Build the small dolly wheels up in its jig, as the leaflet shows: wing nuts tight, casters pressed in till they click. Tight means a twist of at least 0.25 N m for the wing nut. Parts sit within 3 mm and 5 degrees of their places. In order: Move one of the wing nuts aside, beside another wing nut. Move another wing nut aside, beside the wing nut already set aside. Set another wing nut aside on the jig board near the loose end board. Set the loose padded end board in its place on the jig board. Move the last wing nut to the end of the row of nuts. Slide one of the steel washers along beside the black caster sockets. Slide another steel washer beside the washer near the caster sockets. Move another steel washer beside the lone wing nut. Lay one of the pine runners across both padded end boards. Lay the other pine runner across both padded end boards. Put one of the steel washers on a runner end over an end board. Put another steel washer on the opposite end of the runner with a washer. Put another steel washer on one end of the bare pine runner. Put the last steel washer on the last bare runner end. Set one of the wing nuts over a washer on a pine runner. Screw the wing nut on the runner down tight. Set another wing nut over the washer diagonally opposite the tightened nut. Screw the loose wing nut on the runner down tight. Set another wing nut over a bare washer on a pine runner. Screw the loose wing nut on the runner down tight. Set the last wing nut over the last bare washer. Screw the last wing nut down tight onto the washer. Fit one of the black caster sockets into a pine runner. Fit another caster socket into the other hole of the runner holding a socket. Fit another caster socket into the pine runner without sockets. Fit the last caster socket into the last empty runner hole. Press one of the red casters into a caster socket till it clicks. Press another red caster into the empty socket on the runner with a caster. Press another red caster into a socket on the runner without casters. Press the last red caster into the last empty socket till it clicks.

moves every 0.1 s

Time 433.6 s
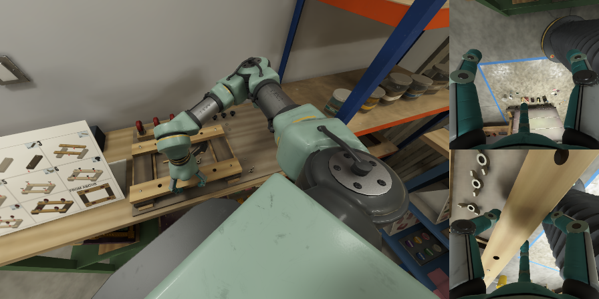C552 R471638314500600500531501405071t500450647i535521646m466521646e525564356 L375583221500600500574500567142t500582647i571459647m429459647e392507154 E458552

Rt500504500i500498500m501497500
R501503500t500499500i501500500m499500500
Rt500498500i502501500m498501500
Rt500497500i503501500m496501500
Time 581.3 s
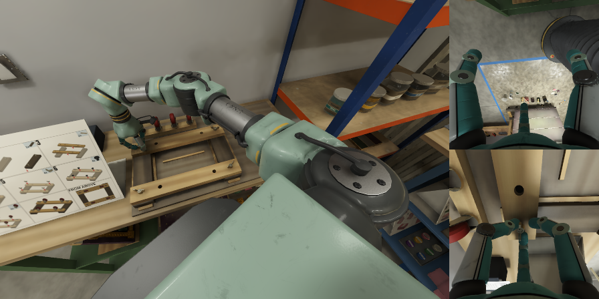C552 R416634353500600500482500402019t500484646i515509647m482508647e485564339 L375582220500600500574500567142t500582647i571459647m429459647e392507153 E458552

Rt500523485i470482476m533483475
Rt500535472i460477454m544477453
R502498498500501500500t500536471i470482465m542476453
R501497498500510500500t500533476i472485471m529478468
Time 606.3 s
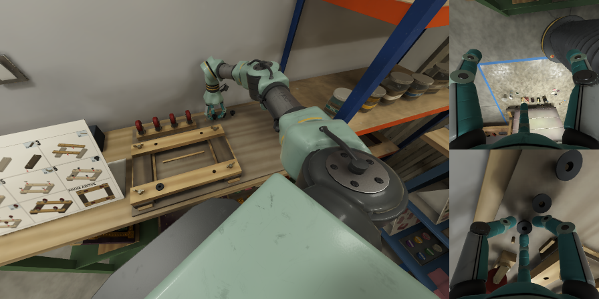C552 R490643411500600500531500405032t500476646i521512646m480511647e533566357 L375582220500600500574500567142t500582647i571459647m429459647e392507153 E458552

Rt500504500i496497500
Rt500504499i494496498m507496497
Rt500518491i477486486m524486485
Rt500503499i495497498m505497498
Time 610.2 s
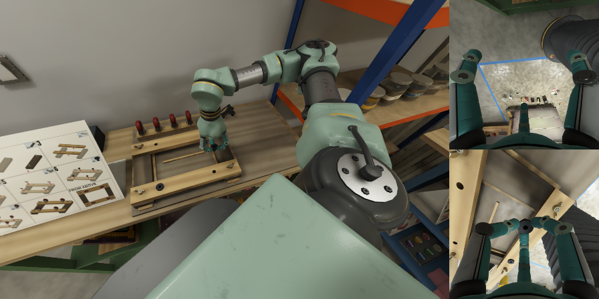C552 R493620338500600501531501405020t500483645i518511646m487508645e560553356 L375583221500600500574500567142t500582647i571459647m429459647e391507154 E458552

R503515453t501512495
R502514473t501511495m517496492
R501509487t501511495
R501503495t501511495i477486486m516497493
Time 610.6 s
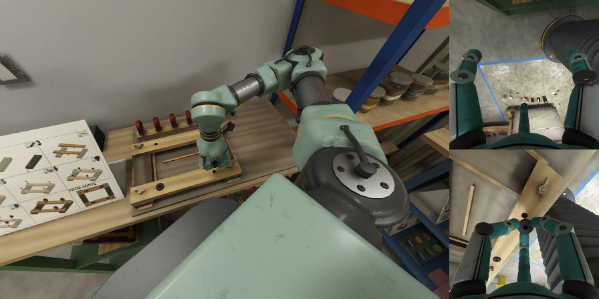C552 R493625325500600500531500405020t500483645i518511646m487508645e555557357 L375583221500600500574500567142t500582647i571459647m429459647e392507154 E458552

Rt501510495i478487486m515498493
Rt501509496i478487487m514498494
Rt501508496i479487488m514499494
Rt501508496m513499494
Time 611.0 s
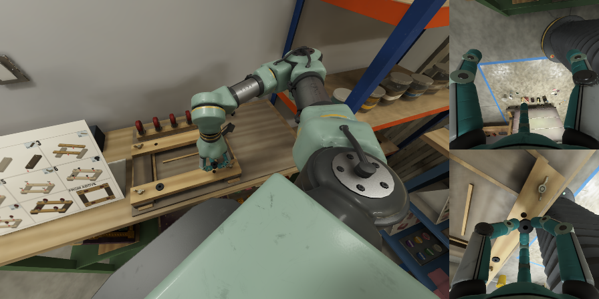C552 R493625325500600500531500405020t500483645i518511646m487508646e555557357 L375583221500600500574500567142t500582647i571459647m429459647e392507154 E458552

Rt501508496i480488488
R501500501t501509496i479488487
Rt501510495i478487486m515498493
Rt501511495i476486485m516497493
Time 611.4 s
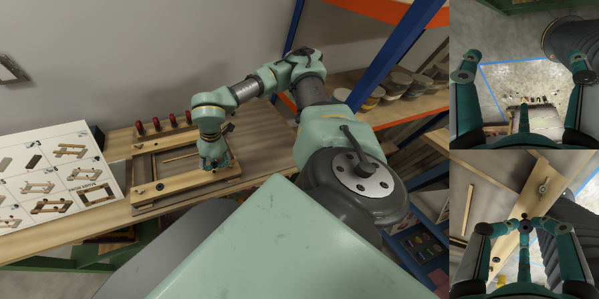C552 R493626325500600500531500405020t500483645i518510646m487508646e555557357 L375583221500600500574500567142t500582647i571459647m429459647e392507154 E458552

Rt501511495
Rt501511495m517497492
Rt502511495
Rt502510495m516498493
Rt502510495i477487486m515498493
Rt501510495
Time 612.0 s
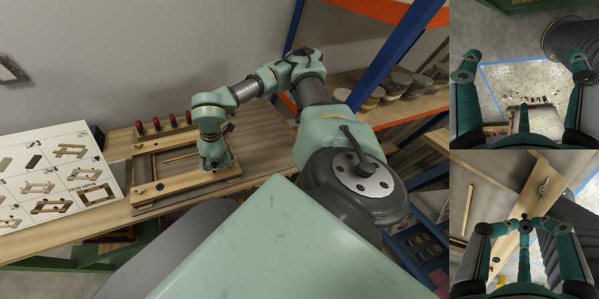C552 R493626325500600500531500405020t500483645i518510646m487508646e556557357 L375583221500600500574500567142t500582647i571459647m429459647e392507154 E458552

Rt502510496
Rt502510495i476486485m516498492
Rt502511495
R500505499t502510495i477486485m516498493
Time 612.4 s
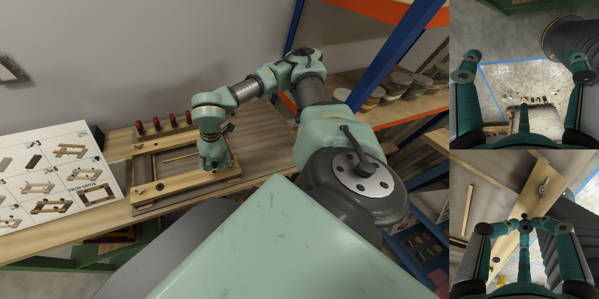C552 R493626325500600500531500405020t500483645i518510646m487508645e556557357 L375583221500600500574500567142t500582647i571459647m429459647e392507154 E458552

R500513499t502510495
R500516499t502510495
R500515499t502510495
R500511500t502510495i476486485
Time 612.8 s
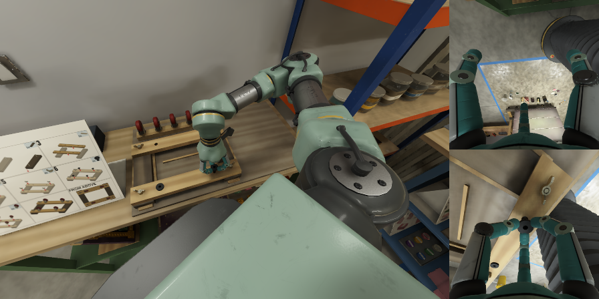C552 R493631325500600500531500405020t500483645i518510646m487508646e555560357 L375583221500600500574500567142t500582647i571459647m429459647e392507154 E458552

R501510499t502510495
R501506500t502510496
Rt502510496
Rt502510495m517498492
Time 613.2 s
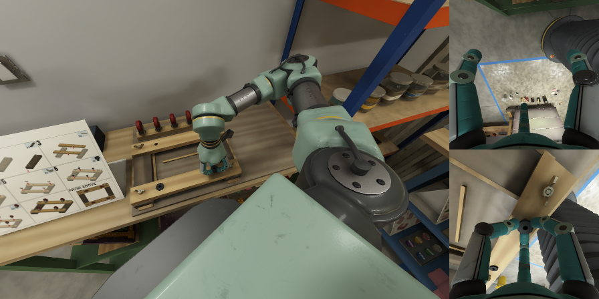C552 R493633326500600500531500405020t500483645i518510646m486508646e555562357 L375583221500600500574500567142t500582647i571459647m429459647e392507154 E458552

Rt502510495
Rt501510495i477487486m516499493
Rt501510495i476486485
R501499499t501511495m517498492
R500498499t502511495i475485484m518497491
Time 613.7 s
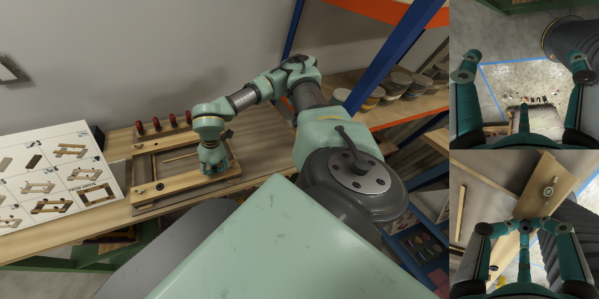C552 R493633326500600500531500405020t500483645i518511646m486509646e554562357 L375583221500600500574500567142t500582647i571459647m429459647e392507154 E458552

R500498499t502511495
R501498499t502511495
Rt502511495m518498492
R503499499t502511495i476486484m517498492
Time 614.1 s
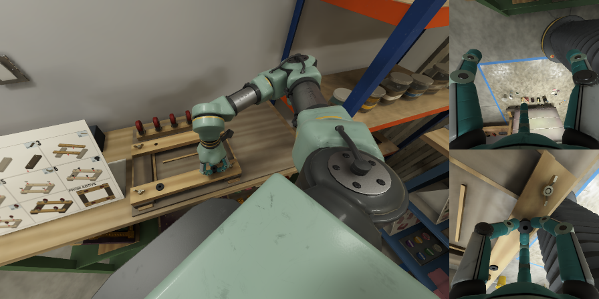C552 R493632325500600500531500405020t500483645i518510646m487509646e554562357 L375583221500600500574500567142t500582647i571459647m429459647e392507154 E458552

Rt502510495
R502500501t502510495i476486485
Rt502510495m517499492
R500500501t502510495m517498492
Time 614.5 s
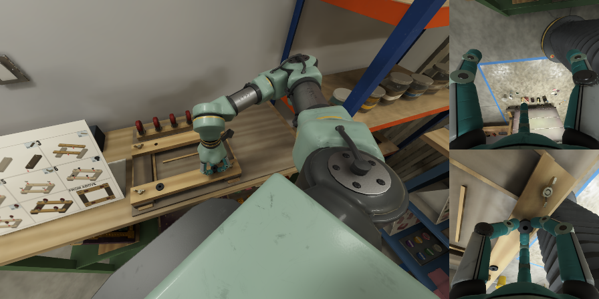C552 R493633326500600500531500405020t500483645i518510646m487509646e555562357 L375583221500600500574500567142t500582647i571459647m429459647e392507154 E458552

R499500500t502510495i476486484
R499500499t502511495
R500501498t502511495i475485484m518498492
R502501499t502511494i474485483m518497491
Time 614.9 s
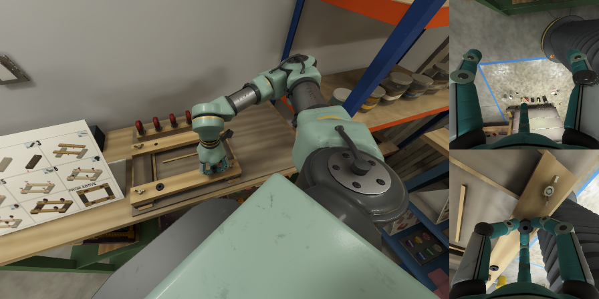C552 R492633325500600500531500405020t500483645i518510645m487509646e554562357 L375583221500600500574500567142t500582647i571459647m429459647e392507154 E458552

R502501499t502511495
Rt502511495m519497491
Rt502513494i472483480m521496489
Rt502513494
Rt502513494
R502500499t502513494i472484481
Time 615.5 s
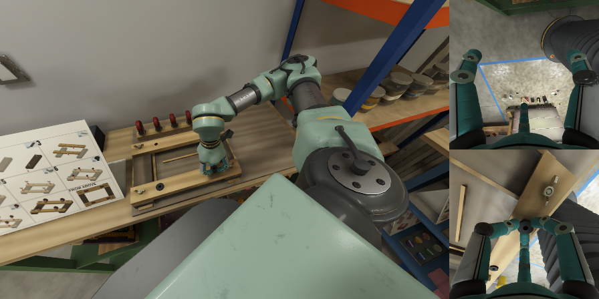C552 R493633326500600500531500405020t500483645i518510645m487509646e554562357 L375583221500600500574500567142t500582647i571459647m429459647e392507154 E458552

R502494499t502513494
R502486499t502513494
R501479500t502513494
R501478500t502512494m520497490
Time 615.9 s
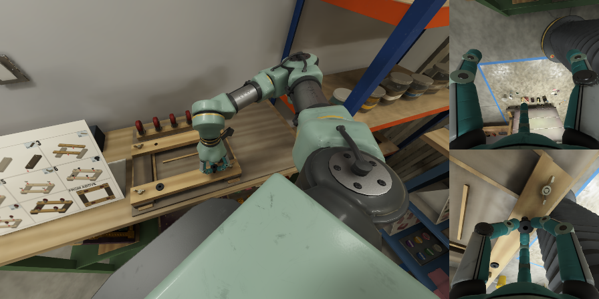C552 R493629325500600500531500405020t500483645i518510645m487509646e555560357 L375583221500600500574500567142t500582647i571459647m429459647e392507154 E458552

R501484499t502512494i473485482
Rt502511495m519497491
Rt502511495i474485483m519498491
Rt502511495
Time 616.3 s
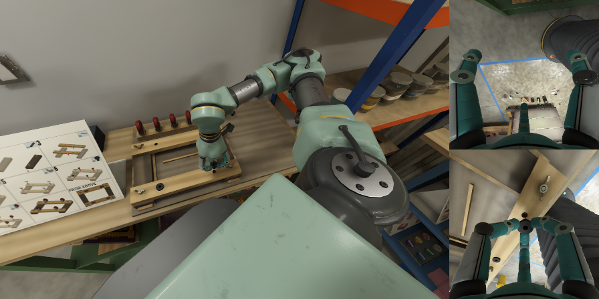C552 R493626325500600500531500405020t500483645i518511645m487509646e555558357 L375583221500600500574500567142t500582647i571459647m429459647e392507154 E458552

Rt502511495
Rt502511495i475485484m518498492
Rt502511495i475486484
Rt502510495
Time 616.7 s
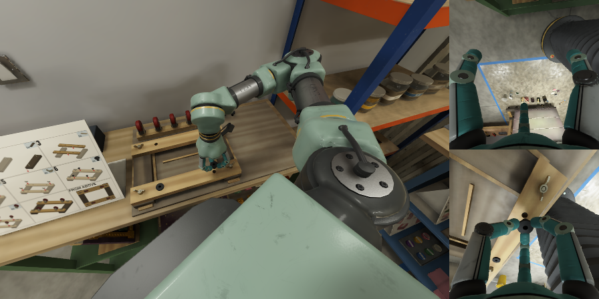C552 R493626325500600500531500405020t500483645i518510645m487509646e555558357 L375583221500600500574500567142t500582647i571459647m429459647e392507154 E458552

Rt502510495
Rt502510496i476486485m517497492
Rt502510496
R500505500t502510496
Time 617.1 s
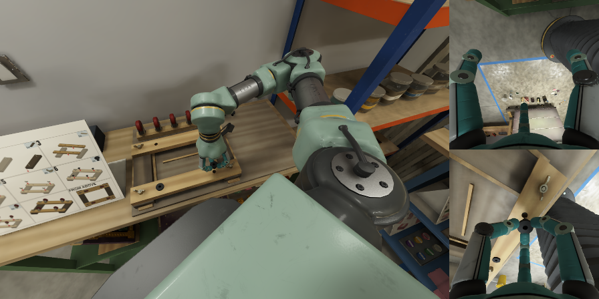C552 R493626325500600500531500405020t500482645i518510645m487509646e555558357 L375583221500600500574500567142t500582647i571459647m429459647e392507154 E458552

R500513500t501510496i477487486m516498493
R500518499t501509496i478488487m515498493
R501516499t501508496i479489488m513498494
R500510500t501507497i480490489m512498495
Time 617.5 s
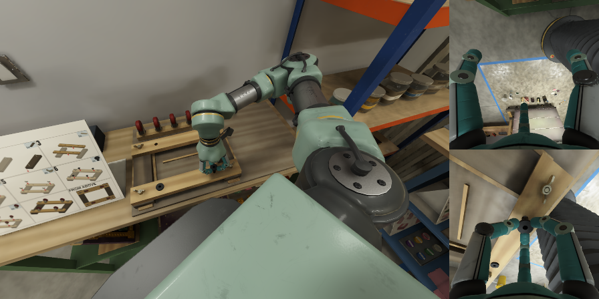C552 R493631325500600500531500405021t500482646i518510646m487509646e554561357 L375583221500600500574500567142t500582647i571459647m429459647e392507154 E458552

R500505501t501506497i481490490m511499495
R500502500t501506497i482490490
Rt501506497
R501500498t501508496i480488488m514498494
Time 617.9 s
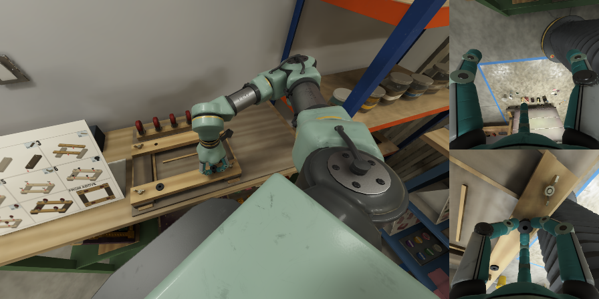C552 R492633325500600500531500405021t500482645i518511645m486509646e554562357 L375583221500600500574500567142t500582647i571459647m429459647e392507154 E458552

Rt501511495i474485484m517496492
R502500498t501512494i473485482m518495490
R503500499t501512494i475486484m519495490
Rt501512494
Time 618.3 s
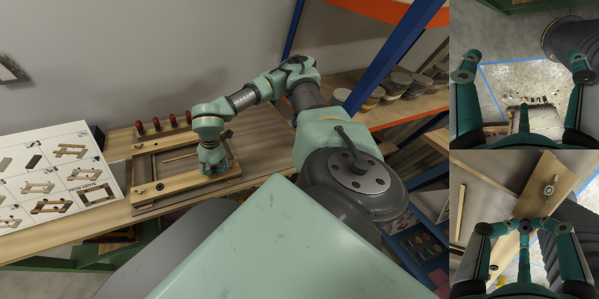C552 R492633325500600500531500405020t500482645i518510645m487508645e554562357 L375583221500600500574500567142t500582647i571459647m429459647e392507154 E458552

R502500501t501513494m520495490
Rt501514493i474485482
R499499501t501513493
R499499499t501513494i474485483
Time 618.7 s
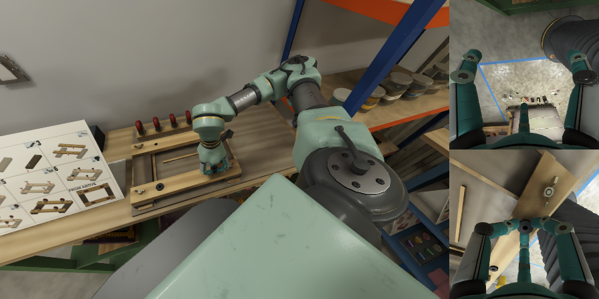C552 R493633325500600500531500405020t500483645i518511645m487509646e555562357 L375583221500600500574500567142t500582647i571459647m429459647e392507154 E458552

Rt501513494
R500500499t501514493i473484482m521494489
R501501499t501514493
Rt501513493m520495489
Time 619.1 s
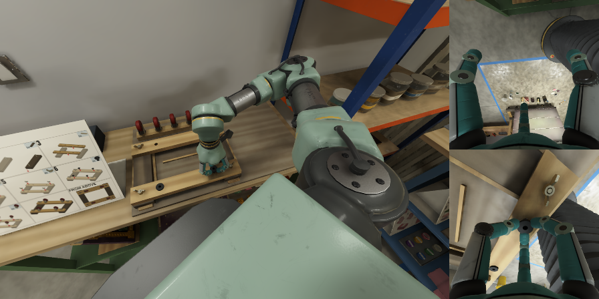C552 R492633325500600500531500405020t500483645i518511645m487508646e554563357 L375583221500600500574500567142t500582647i571459647m429459647e392507154 E458552

Rt501513494i474485483m520495490
Rt502513494
Rt502513494
Rt502513494
Rt502512494m519496490
R501502500t502512494i475486484m518496491
R501505500t501510495i478487487m515495493e498500500
